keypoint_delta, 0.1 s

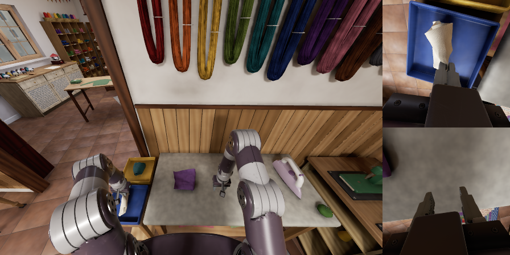R 179 799 384, 0 100 4, 100 0 0, 50. L -412 822 364, -16 98 10, 99 16 4, 5. Base. Camera 1781, 0 63 78, 100 -1 0

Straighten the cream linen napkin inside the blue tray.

R500500500500500500500500500 L478475499505501498505502499 B500500500
